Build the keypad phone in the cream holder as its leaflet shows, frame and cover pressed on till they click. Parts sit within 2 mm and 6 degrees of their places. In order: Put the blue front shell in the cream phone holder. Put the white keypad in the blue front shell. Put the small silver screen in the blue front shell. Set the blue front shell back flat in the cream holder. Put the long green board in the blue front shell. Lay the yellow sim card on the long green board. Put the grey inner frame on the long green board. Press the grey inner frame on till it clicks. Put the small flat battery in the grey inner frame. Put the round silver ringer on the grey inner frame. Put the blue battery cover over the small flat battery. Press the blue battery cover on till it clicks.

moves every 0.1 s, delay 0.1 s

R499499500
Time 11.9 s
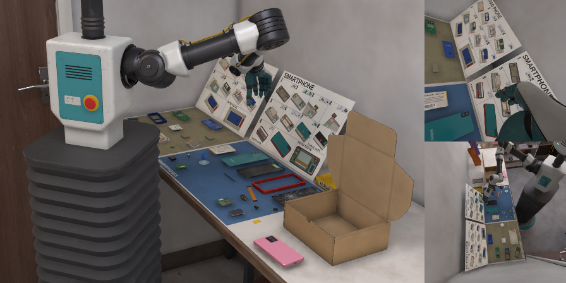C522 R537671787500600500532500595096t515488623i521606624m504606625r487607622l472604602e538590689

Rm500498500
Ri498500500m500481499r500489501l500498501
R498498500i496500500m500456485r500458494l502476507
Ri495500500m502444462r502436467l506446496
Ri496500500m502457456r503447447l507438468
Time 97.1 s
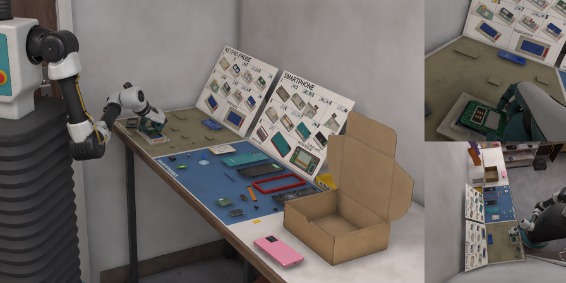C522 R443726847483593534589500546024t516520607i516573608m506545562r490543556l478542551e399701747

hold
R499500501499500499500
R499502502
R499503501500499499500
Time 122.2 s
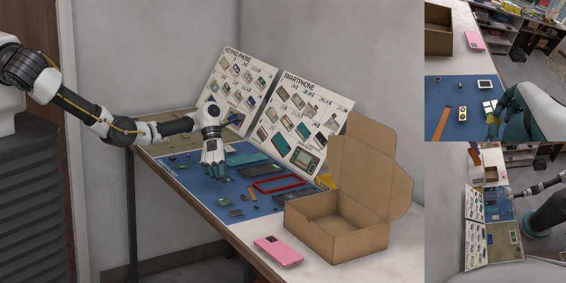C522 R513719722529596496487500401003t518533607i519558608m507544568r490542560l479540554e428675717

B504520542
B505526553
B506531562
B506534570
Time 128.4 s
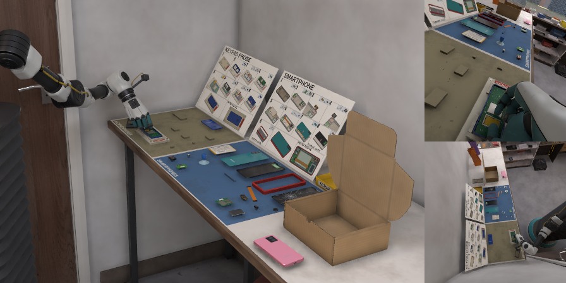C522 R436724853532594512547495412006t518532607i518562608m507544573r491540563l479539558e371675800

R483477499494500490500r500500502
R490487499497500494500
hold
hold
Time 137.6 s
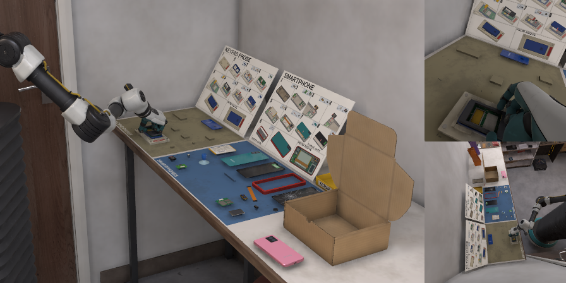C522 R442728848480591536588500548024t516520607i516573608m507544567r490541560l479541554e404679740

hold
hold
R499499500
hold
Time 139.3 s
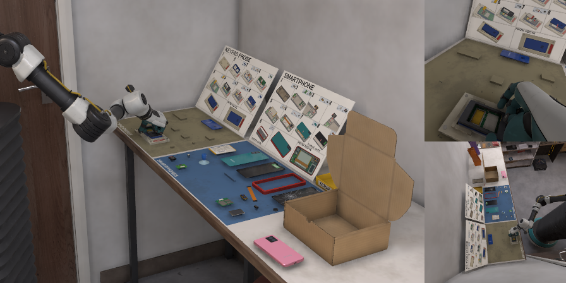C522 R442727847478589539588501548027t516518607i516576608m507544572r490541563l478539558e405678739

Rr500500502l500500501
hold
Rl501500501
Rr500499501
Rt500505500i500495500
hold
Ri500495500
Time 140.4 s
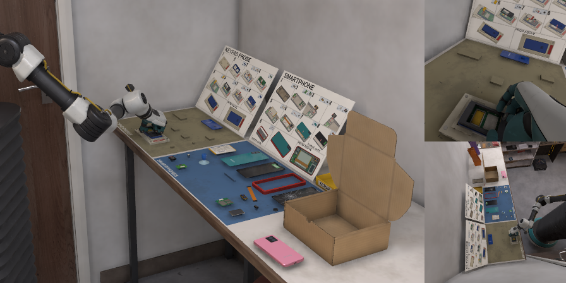C522 R442727847478589539588501548018t516523607i517569608m507544574r490540566l479539560e405678739

Rt501503499i501495498m500500498r500500498l500500498
R499498500499500499500t500501499i500498499m499500500r499500500l500499500
R499498501496500498500t501504499i501497499m500500498r500500499l500500499
R498498502494500496500t500501501i499503501m500500501r500500501l500500501
R498498502492500495500m500500501r500500501
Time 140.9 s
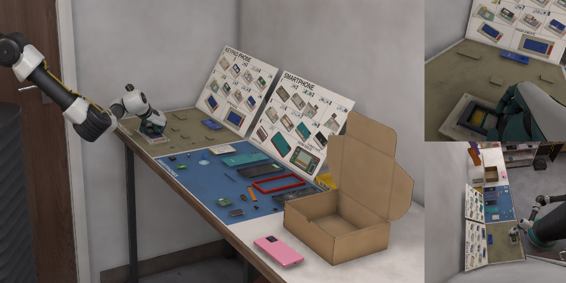C522 R442727847479591537588501548014t517526605i518565607m506544573r490540565l479539559e404679741

R498499502493500495500i499503501
R498502501495500497500
R499506500
R499507500
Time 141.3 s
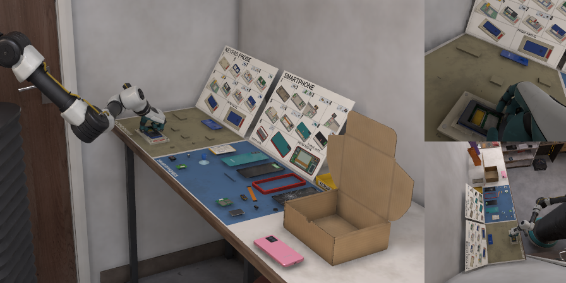C522 R442728848484594529588500548015t517526607i517568608m506544574r490540566l479539559e401682744

R500508499
R499510499
R500512499
R500514499t500499501
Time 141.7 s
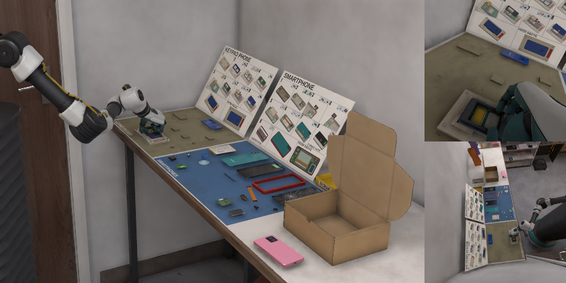C522 R442729848485594530587499549015t518526605i517569607m506544574r490540566l479539559e401682745

R500515499
Rt499499502
hold
hold
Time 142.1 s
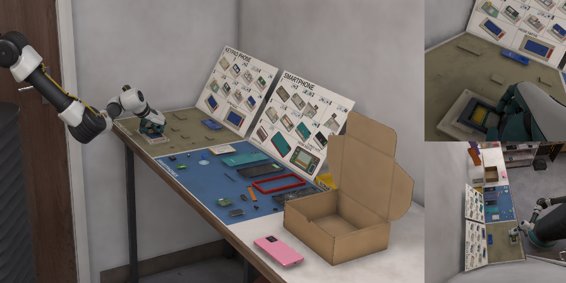C522 R442729848485594530587499549015t518526605i517568606m506544574r490540566l479539559e401682745

R499504499t498498503i499501502
R500494498500501500500t498496502i499503501
R502482490503501497500t498494502i499505501
R503471480507501494500t499494501i499506500
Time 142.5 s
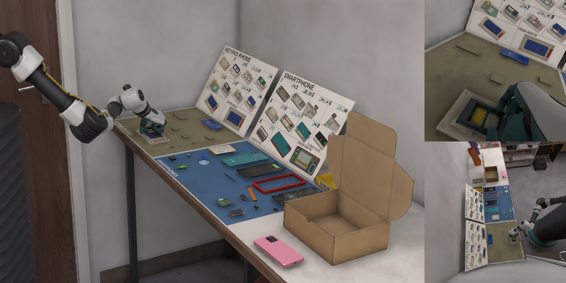C522 R443727847486594531588498548019t517523607i517571608m506544574r490540566l479539559e403680742

R502468475509500492500t500497500
R500473477509499493500
R499484486506499496500
hold
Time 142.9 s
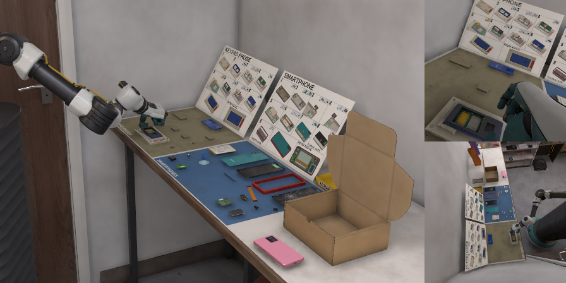C522 R444717839494591541587485547024t517520607i516575608m506544574r490540566l479539559e414665728

hold
hold
hold
hold
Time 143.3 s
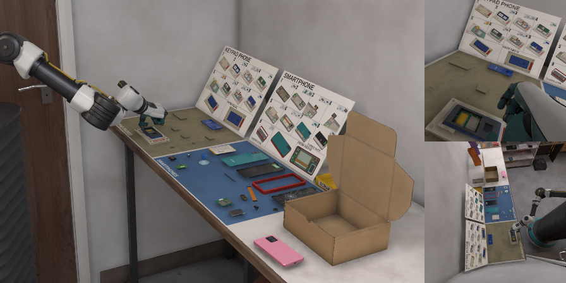C522 R444717839494591541587485547024t517520607i516575608m506544574r490540566l479539559e414664728

hold
B499499500
B498496501
B497493501
B495490501
B493487501
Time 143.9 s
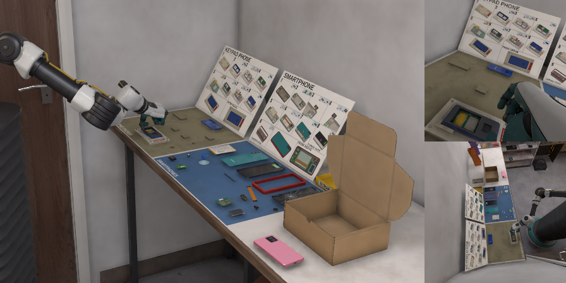C522 R446717838494591541587485547024t517520607i516575608m506544574r490540566l479539560e417664727

B492485502
B491482502
R498498500 B489480503
B487477503
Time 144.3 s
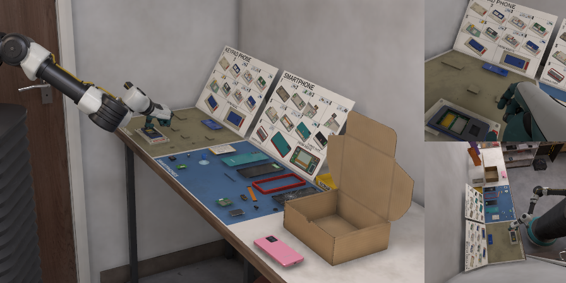C522 R452717835493591541586485548024t517520607i516575608m506544574r490540566l479539559e424664723

B487475503
B486472503
B484470504
B484469504
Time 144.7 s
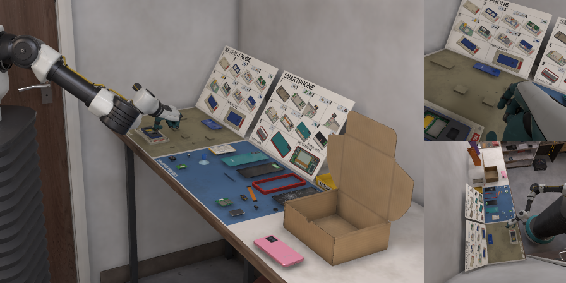C522 R462717829493591541586485549024t517520607i516575608m506544574r490540566l479539559e435664717

B483467504
B482465504
B481464504
B480463504
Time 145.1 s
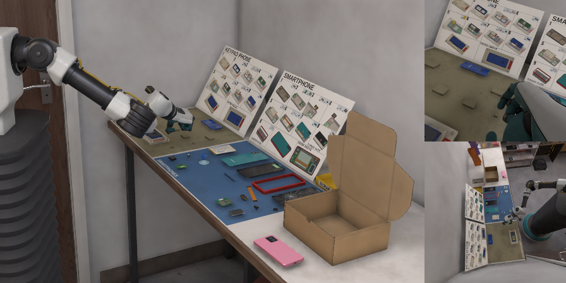C522 R474717823492591541585485550024t517520607i516575608m506544574r490540566l479539560e449664710

B480461505
B480460505
B479460505
B478459505
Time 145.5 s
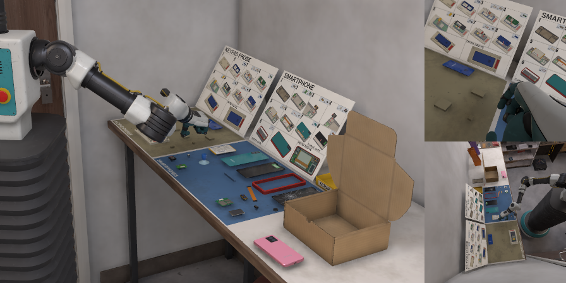C522 R489717815492591541585485551024t517520607i516575608m506544574r490540566l479539559e466664702

B479460505
B479459505
B479460505
B479460505
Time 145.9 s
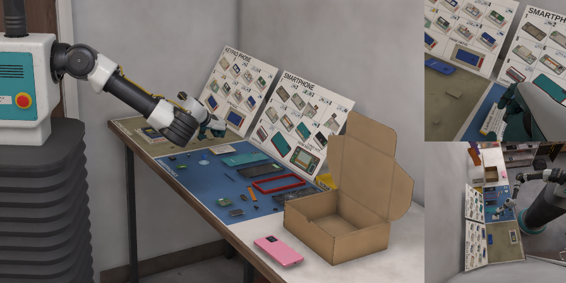C522 R506717806491591540584485552024t517520607i516575608m506544574r490540566l479539560e483664694

B480461504
B480461504
B480462505
B481464505
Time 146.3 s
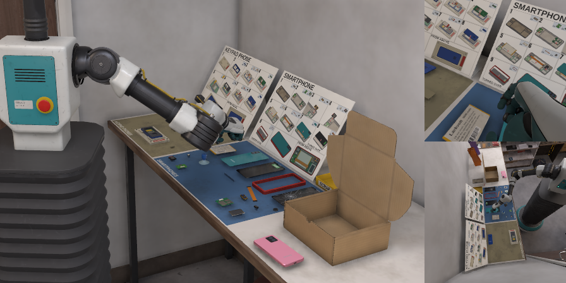C522 R520717800491591540583485553024t517520607i516575608m506544574r490540566l479539560e500664686

B482465504
B482466504
B483468504
B484470504
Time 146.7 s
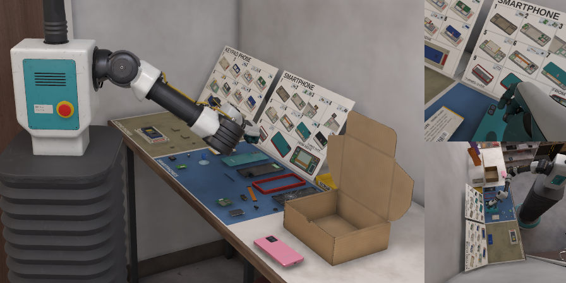C522 R533717794490591540582485555024t517520607i516575608m506544574r490540566l479539559e514664680

B486472503
B487474503
B488477503
B489479503
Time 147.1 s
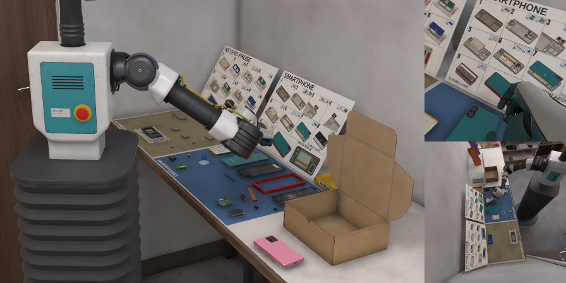C522 R545717789490591540582485555024t517520607i516575608m506544574r490540566l479539560e525664675

B490482502
B492485502
B493487501
B495489501
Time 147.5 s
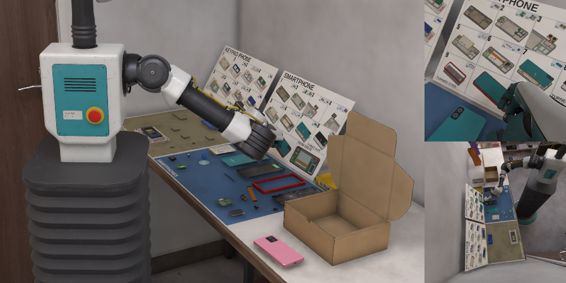C522 R550717786489591540582485556024t517520607i516575608m506544574r490540566l479539559e532664672

B496493501
B498496501
hold
hold
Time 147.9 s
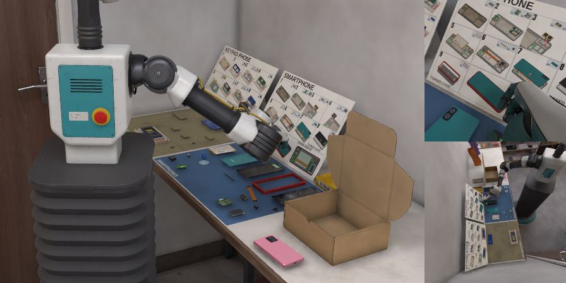C522 R553717785489591540581485556024t517520607i516575608m506544574r490540566l479539559e534664672

hold
hold
hold
R503502489498505498500t500501500i500499500
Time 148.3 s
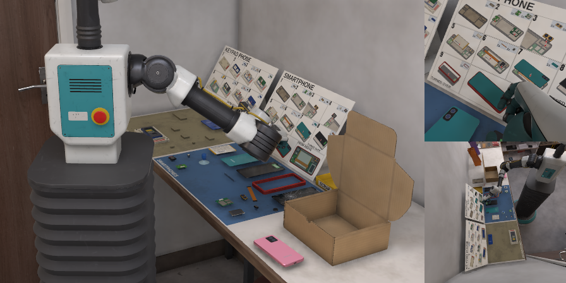C522 R553717785489591540581485556024t517520607i516575608m506544574r490540566l479539560e534664672

R506504478496511495500t500504499i500497499m500500499r500500499l500500499
R509506469495515493500t500501500i500499500m501500500r500501500l500499500
R510505466495517492500i500499500m500500501r500500501l500500501
R512505464495518492500m500500501r500500501l500500501
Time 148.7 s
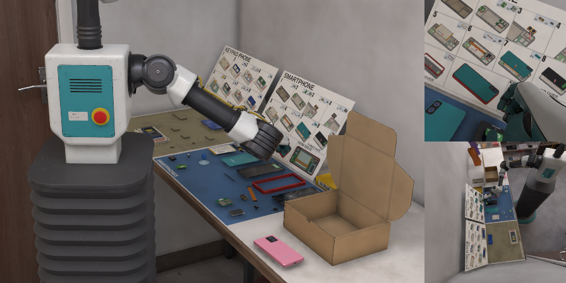C522 R557720775503593536589481542022t517522606i517573607m507544574r490541566l479539560e535662668

R512504464496519493500t500499500
R512503463496519493500
R512501463497519493500
R512500462497519493500
